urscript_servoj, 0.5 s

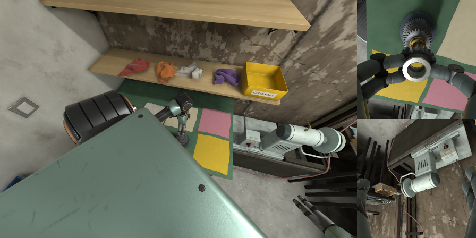R joints -27 75 141 31 -62 -32, 418 -328 1162, 57 1 -82, 0 100 1, 126, tips 0 -75 146, 12 74 147, -12 74 147. L joints -9 23 118 25 -107 -124, 360 315 1027, -1 -1 -100, 71 70 -1, 28, tips 0 24 129, 12 -21 130, -12 -20 131. Torso joints 943. Base. Head 49 57. Camera 98 52 1691, 36 41 -84, 75 -66 0
servoj([-0.4749, 1.3167, 2.4581, 0.5497, -1.0807, -0.5592]) # right
rq_move(0) # right
set_thumb([0.000, -0.075, 0.146]) # right
set_index([0.012, 0.074, 0.147]) # right
set_middle([-0.012, 0.074, 0.147]) # right
servoj([-0.1574, 0.4101, 2.0590, 0.4342, -1.8665, -2.1628]) # left
rq_move(199) # left
set_thumb([0.000, 0.024, 0.129]) # left
set_index([0.012, -0.021, 0.130]) # left
set_middle([-0.012, -0.020, 0.131]) # left
set_torso([0.943])
set_base([0.000, 0.000, 0.0000])
set_head([0.8485, 1.0009])

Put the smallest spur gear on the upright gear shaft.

servoj([-0.4765, 1.3201, 2.4580, 0.5491, -1.0782, -0.5558]) # right
servoj([-0.1667, 0.3960, 2.0270, 0.4141, -1.8309, -2.1833]) # left
rq_move(229) # left
set_thumb([0.000, 0.018, 0.127]) # left
set_index([0.012, -0.015, 0.128]) # left
set_middle([-0.012, -0.014, 0.128]) # left
set_base([0.000, 0.000, -0.0002])
set_head([0.8466, 1.0006])
